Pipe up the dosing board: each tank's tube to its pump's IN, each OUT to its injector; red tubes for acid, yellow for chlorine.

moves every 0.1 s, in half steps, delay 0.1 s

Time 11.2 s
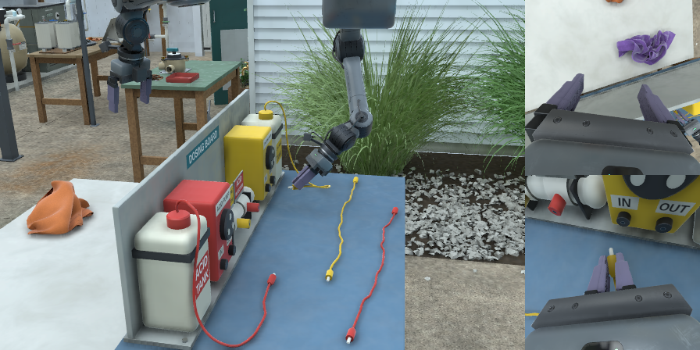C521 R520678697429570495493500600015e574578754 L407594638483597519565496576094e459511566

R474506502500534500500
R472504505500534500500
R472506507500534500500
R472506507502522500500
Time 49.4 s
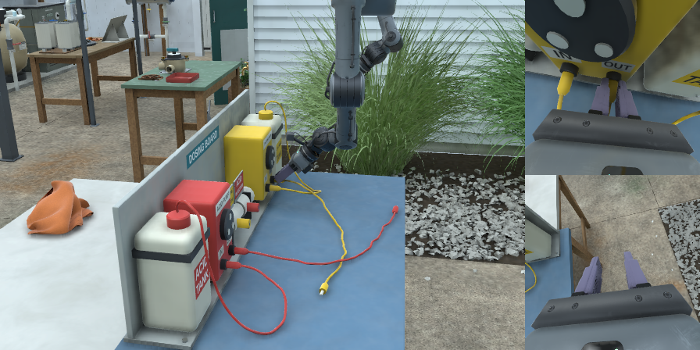C521 R573632842431570519527500596040e610522868 L509680719429568516521500598031e556587648

hold
hold
L522492502500504500500
L560478509500510500500
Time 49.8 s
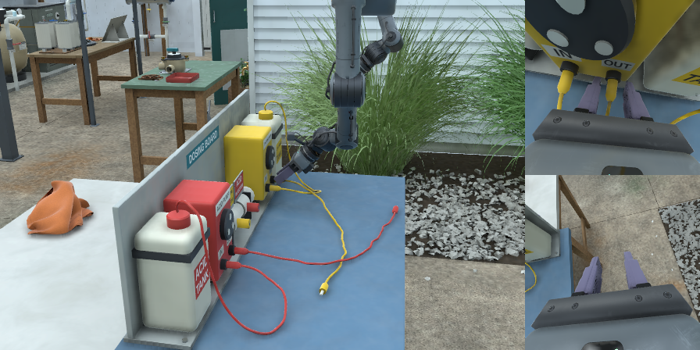C521 R573632842431570519527500596040e610522868 L511679719429568516523500597040e556587648

L592478516498520500500
L601490528498530500500
L601502536498534500500
L603512540496534500500
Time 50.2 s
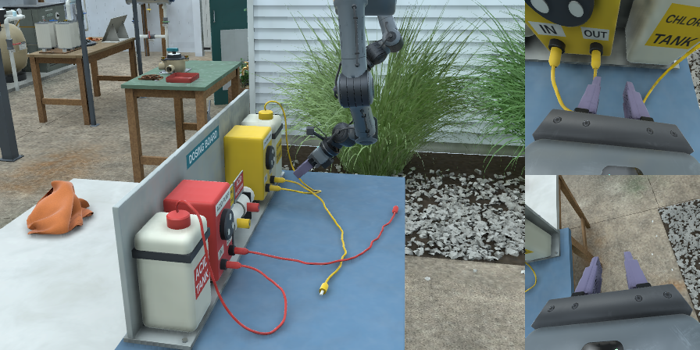C521 R573632842431570519527500596040e610522868 L532676724433569529542501591040e562586646

L605518538496534502500
L605522534496534502500e522504524
L605522530496536500500
L606522524496536502500
